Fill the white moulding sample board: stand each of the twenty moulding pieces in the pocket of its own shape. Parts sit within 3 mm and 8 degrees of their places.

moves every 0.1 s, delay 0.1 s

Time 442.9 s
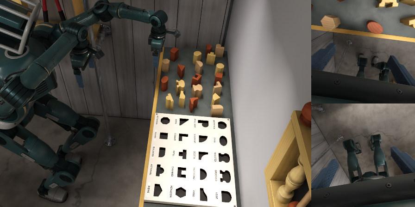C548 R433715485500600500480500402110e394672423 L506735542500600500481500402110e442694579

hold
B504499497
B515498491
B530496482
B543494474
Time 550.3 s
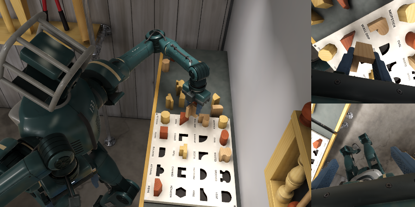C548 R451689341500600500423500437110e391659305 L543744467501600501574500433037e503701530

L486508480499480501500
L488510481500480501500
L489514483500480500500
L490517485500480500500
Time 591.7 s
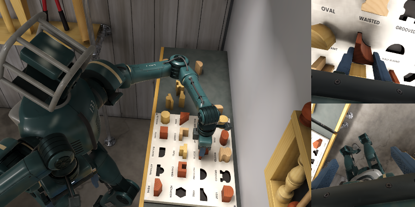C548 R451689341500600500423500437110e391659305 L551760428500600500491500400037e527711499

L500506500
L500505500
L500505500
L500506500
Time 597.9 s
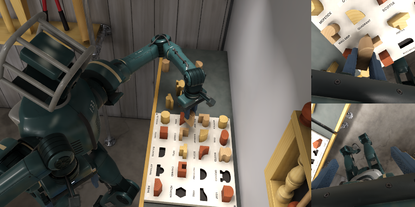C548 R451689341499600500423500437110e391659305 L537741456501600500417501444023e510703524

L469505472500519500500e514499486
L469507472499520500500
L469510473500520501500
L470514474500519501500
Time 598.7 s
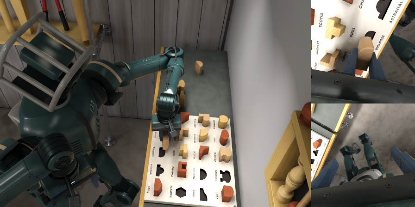C548 R451689341500600500423500437110e391659305 L513752434501600500400501498023e522708508

L496518496500509500500
L499509498
L500503500500501500500
hold
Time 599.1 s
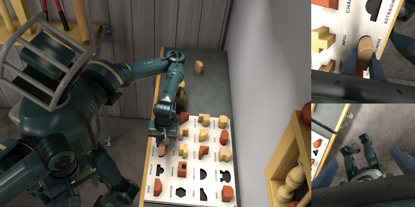C548 R451689341500600500423500437110e391659305 L511759432501600500400501509023e523711506

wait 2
L500501500500501500500
L500504500500502499500
L500506501
L500505501500501500500
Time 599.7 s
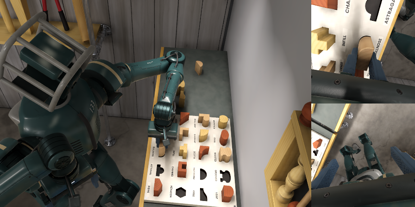C548 R451689341500600500423500437110e391659305 L511760433501600500401501511023e523712506

L500505500
L500505500
L500506500
L500506500
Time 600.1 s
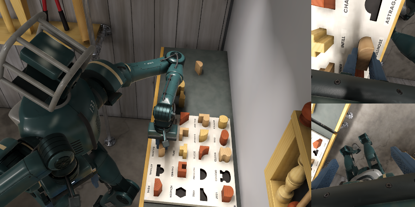C548 R451689341500600500423500437110e391659305 L511762433501600500401501511023e523712507

L500506500
L500505500
L500505500500500500511
hold
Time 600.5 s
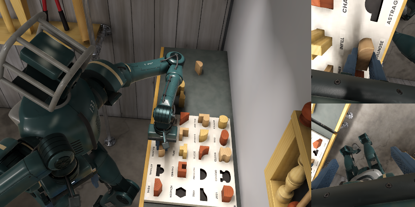C548 R451689341500600500423500437110e391659305 L511765433501600500401501511023e523713507

hold
hold
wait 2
L500484500
L501469503
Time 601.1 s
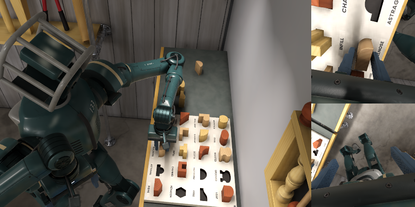C548 R451689341500600500423500437110e391659305 L511765433501600500401501511034e522714507

L506468518500501500500
L512475536500502500500
L516485548500502500500
L518494552500502500506
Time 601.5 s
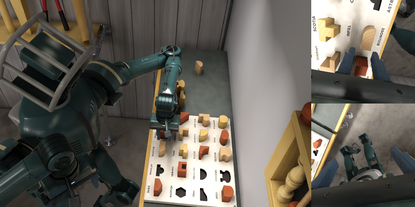C548 R451689341500600500423500437110e391659305 L514753441501600500401501513034e518708515

L518498554500502500500
L518500554500502500500
L519501554500502500500
L518501554500502500500e455490522
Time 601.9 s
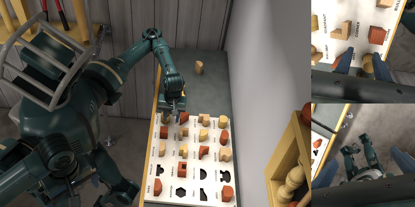C548 R451689341500600500423500437110e391659305 L521752463501600499401501515040e497700535

L518501554501502500500e460492516
L518503553501502500500e466493512
L517504551501502500500
L516505547500502500500
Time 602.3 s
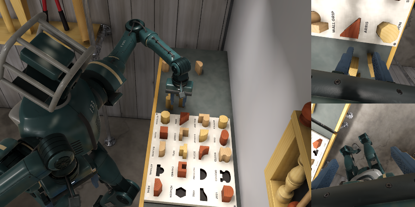C548 R451689341500600500423500437110e391659305 L529752487500600499402500518040e479696542

L511508537
L508509524501501499500
L504506511501501499500
hold
